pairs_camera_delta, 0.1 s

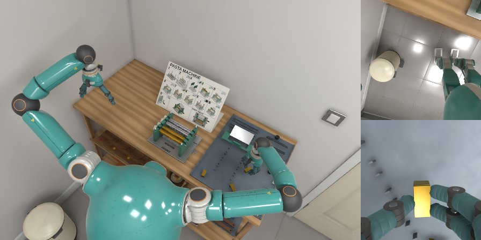R 361 258 1335, -6 62 78, 57 67 -48, 14, tips 0 -15 146, 12 17 147, -12 16 147. L -375 -103 1136, -6 63 77, 95 27 -14, 126, tips 0 75 145, 12 -74 147, -12 -74 147. Base. Camera 1249, 6 -63 -78

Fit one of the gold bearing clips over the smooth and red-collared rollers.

R: position x=-45 y=-35 z=+5 rotation rx=-0.2 ry=-2.1 rz=-2.2 grip=-14 thumb thumb_x=+0 thumb_y=+6 thumb_z=-2 index index_x=+0 index_y=-4 index_z=-1 middle middle_x=+0 middle_y=-5 middle_z=-2 | L: position x=+0 y=-1 z=+0 | base forward=+0 left=+0 turn_left=+0.0
